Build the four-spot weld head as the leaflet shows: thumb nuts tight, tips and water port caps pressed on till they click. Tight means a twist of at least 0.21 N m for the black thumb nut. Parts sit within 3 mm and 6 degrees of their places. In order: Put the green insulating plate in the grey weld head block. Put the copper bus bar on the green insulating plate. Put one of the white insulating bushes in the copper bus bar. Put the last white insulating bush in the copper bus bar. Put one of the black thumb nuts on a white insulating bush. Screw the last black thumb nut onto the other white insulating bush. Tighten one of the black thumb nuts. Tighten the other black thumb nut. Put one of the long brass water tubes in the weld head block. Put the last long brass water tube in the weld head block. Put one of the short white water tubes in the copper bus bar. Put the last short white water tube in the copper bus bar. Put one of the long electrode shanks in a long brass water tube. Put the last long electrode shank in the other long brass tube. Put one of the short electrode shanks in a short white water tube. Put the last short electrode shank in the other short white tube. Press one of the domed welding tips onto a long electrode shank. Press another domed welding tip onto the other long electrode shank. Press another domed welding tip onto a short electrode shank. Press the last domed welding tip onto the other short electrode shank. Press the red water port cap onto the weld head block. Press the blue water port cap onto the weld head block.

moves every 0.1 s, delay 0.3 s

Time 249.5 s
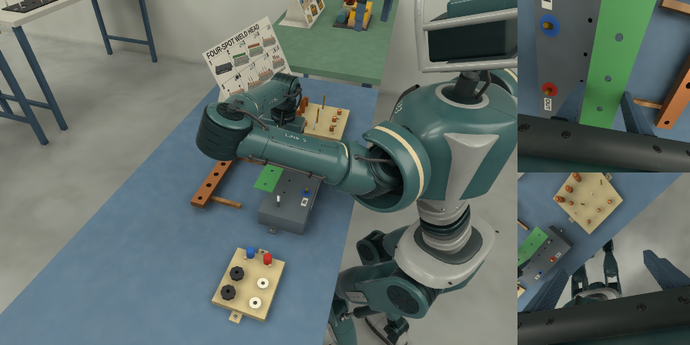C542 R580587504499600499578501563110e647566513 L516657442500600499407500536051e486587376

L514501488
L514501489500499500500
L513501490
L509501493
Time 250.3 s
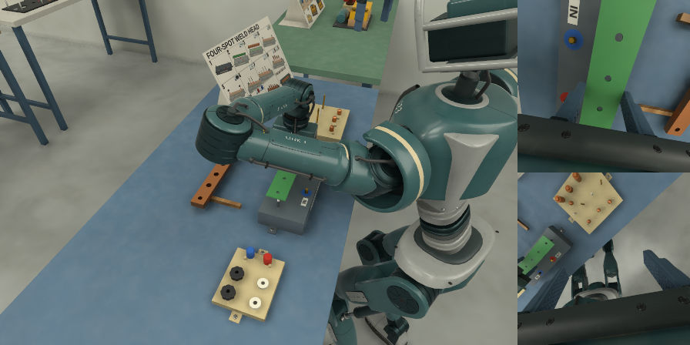C542 R580587504499600499578501563110e647566513 L524658435499600499406500534051e486587373

hold
L499501500500501500500
L499501500500500500500
L500501500
L500503500500499500500
L500505500
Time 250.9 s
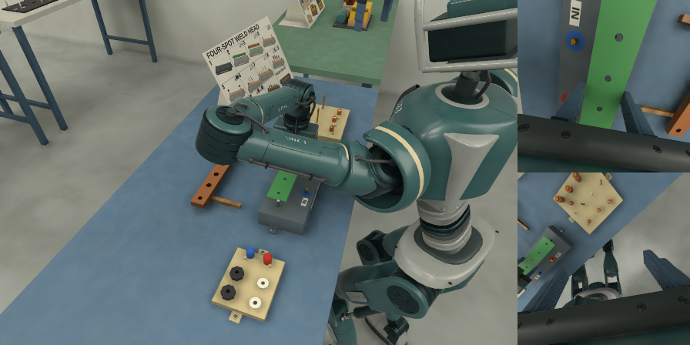C542 R580587504499600499578501563110e647566513 L524658435500600499406500535051e486587373

L500504500
hold
hold
hold
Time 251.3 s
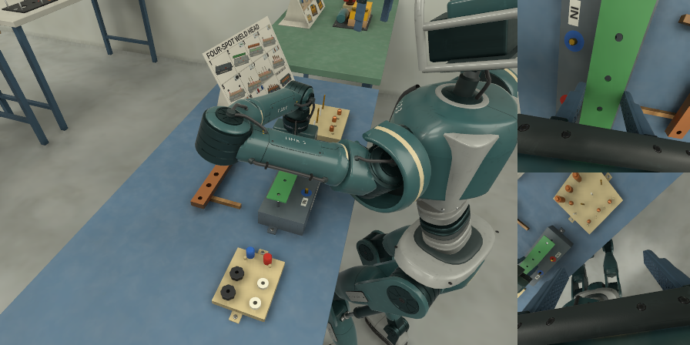C542 R580587504499600499578501563110e647566513 L524659435500600499406500534051e485588374

L500504500
L500507500
L501509500
L501508500e500500503
L500506500e500499502
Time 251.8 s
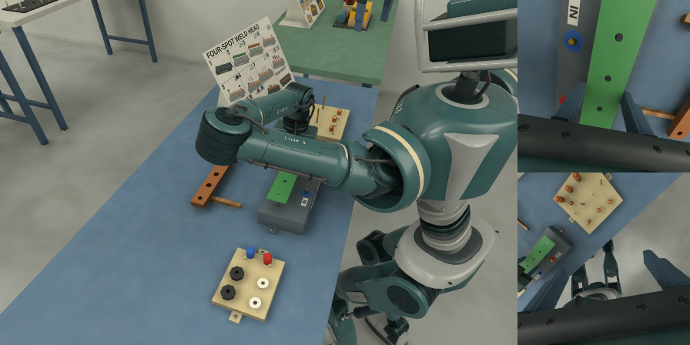C542 R580587504499600499578501563110e647566513 L524661435500600499406500534051e485588374

L500504500e500500501
L499503500e500501500
hold
hold
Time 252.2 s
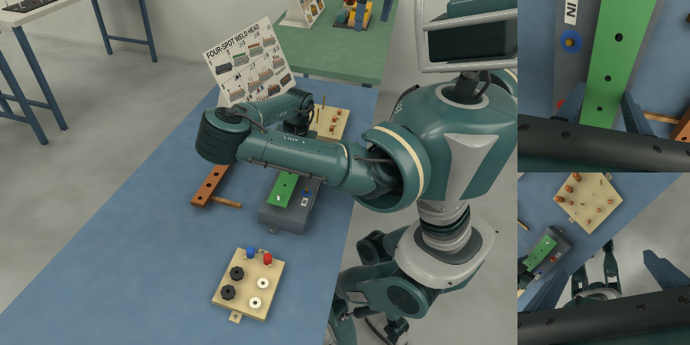C542 R580587504499600499578501563110e647566513 L524664435500600499406500534051e485589375

L500500500
L501500499
L502501499
hold
L501501501
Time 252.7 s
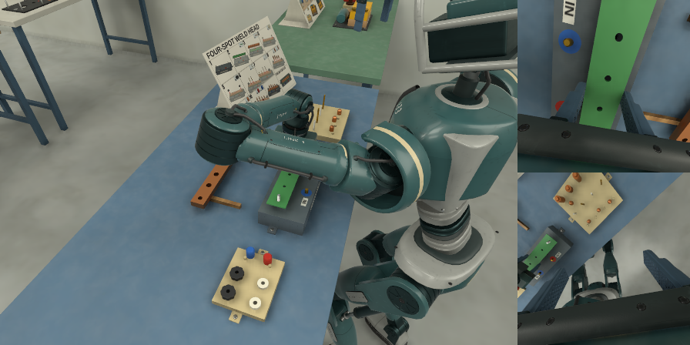C542 R580587504499600499578501563110e647567513 L524664435500600499406500534051e485589375

L500501500
L500502500
hold
hold
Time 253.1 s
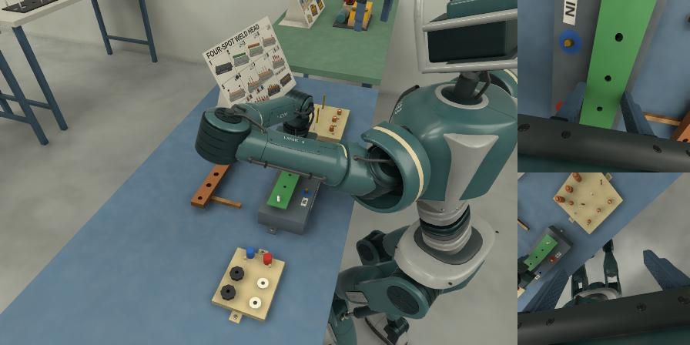C542 R580587504499600499578501563110e647567513 L524665435499600499406500534051e485589376

hold
L500505500
L500510500
L500511500
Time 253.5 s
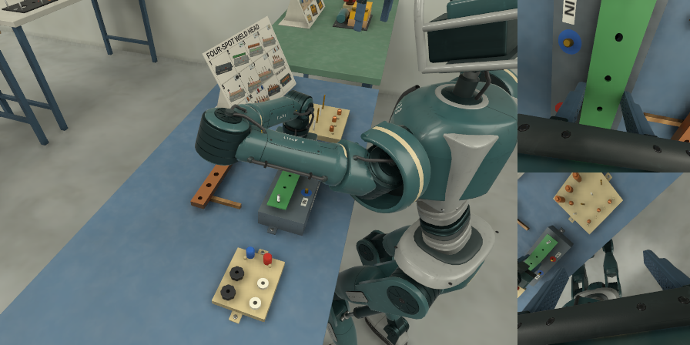C542 R580587504499600499578501563110e647567513 L524665435500600499406500534051e485589376

L500508500500500500514
L500504500500500500512
hold
hold
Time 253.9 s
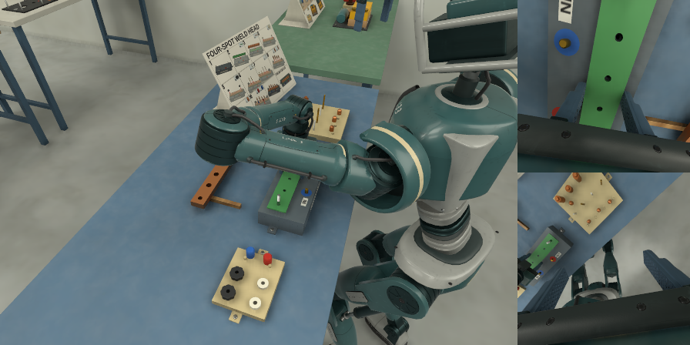C542 R580587504499600499578501563110e647567513 L524669435500600499406500534054e484591377

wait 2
L494488501500500500497
L486477503
L470478506
L455487509e501502484
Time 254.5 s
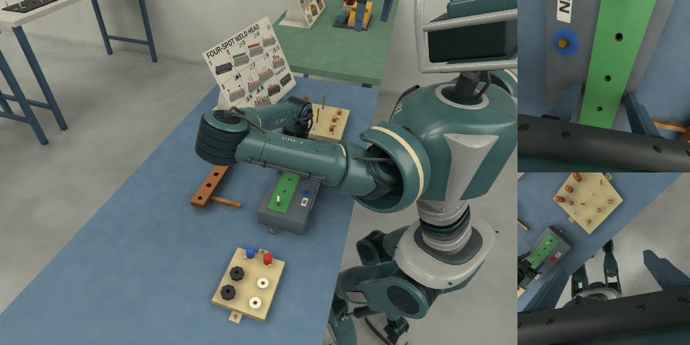C542 R580587504499600499578501563110e647567513 L524669435500600499406500534060e484591376

L446493511e500504488
L444495512e499505494
L445497511e499504499
L445497512
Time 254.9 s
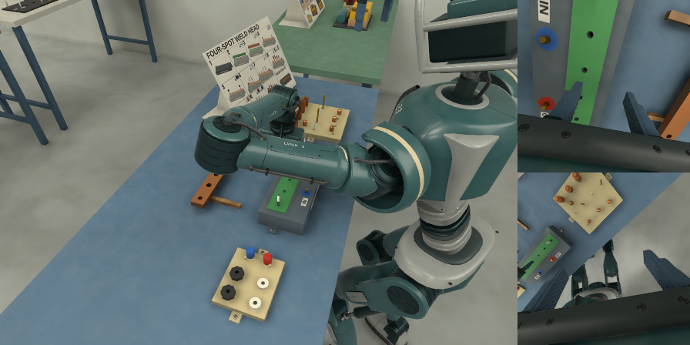C542 R580587504499600499578501563110e647567513 L510661438500600499406501534060e485591369

L445497512
L447496511
L455497509
L466498507
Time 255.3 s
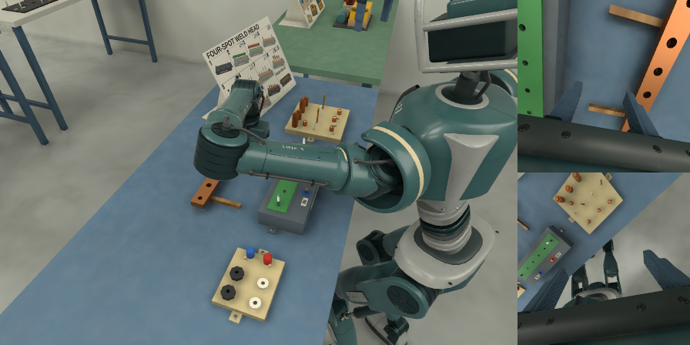C542 R580587504499600499578501563110e647567513 L487660443501600499406501534060e484593370

L481499505
hold
hold
hold
